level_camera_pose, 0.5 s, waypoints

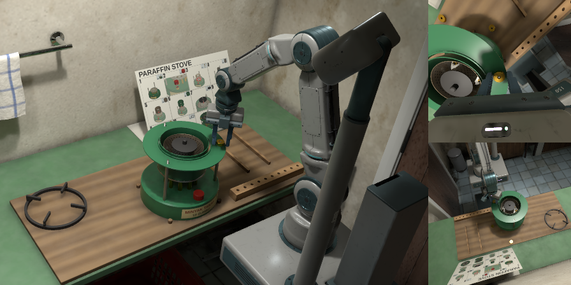R 142 1012 1431, 0 100 0, 100 0 -8, 32. Base. Camera 1253, 7 58 81, 99 -12 0
R535753608500600500600500492032 B500500500

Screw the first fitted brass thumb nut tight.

R535753608500600500600500495019
